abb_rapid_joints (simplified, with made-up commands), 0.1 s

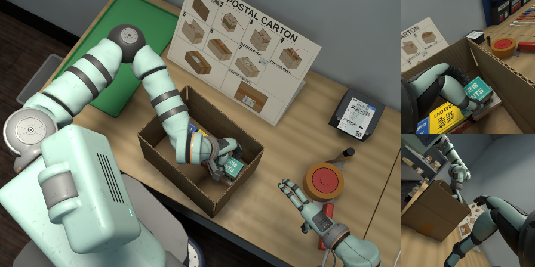R joints 14 74 -13 107 -57 71 85, 387 -254 206, 3 58 -81, 17 80 58, 81, tips 13 -31 88, 18 110 90, 4 111 91. L joints 88 31 -90 120 64 -91 155, 389 -64 130, -4 -35 -94, -100 -4 6, 41, tips 13 -3 105, 17 -58 105, 3 -57 105. Torso joints 269. Base. Camera 80 -228 1245, 26 24 -94, 70 -72 1
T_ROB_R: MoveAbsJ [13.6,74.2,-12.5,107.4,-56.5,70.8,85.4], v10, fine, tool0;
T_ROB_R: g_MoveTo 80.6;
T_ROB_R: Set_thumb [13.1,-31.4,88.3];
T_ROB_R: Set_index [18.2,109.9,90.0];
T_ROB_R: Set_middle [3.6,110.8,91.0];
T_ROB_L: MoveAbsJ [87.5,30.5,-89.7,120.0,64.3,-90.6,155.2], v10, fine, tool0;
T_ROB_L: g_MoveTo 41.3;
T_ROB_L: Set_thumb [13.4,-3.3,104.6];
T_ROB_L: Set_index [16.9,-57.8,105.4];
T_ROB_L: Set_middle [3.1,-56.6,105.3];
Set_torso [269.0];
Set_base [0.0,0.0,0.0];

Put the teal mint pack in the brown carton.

T_ROB_R: Set_thumb [13.1,-31.6,88.9];
T_ROB_R: Set_middle [3.2,110.2,90.9];
T_ROB_L: MoveAbsJ [86.9,30.1,-90.5,119.5,63.1,-90.1,155.1], v40, fine, tool0;
T_ROB_L: g_MoveTo 26.5;
T_ROB_L: Set_thumb [13.9,-15.4,104.6];
T_ROB_L: Set_index [17.5,-50.8,104.2];
T_ROB_L: Set_middle [3.4,-50.9,103.3];
Set_base [0.1,0.1,0.0];
